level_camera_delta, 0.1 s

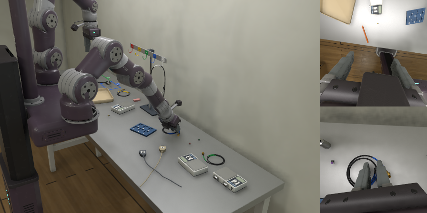R 106 796 1430, 37 80 48, 79 0 -61, 19. L -328 444 1565, 0 100 0, 55 0 -84, 94. Base. Camera 819, 1 43 90, 100 -3 0

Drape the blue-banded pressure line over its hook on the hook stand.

R500504500 L500500500500500500500
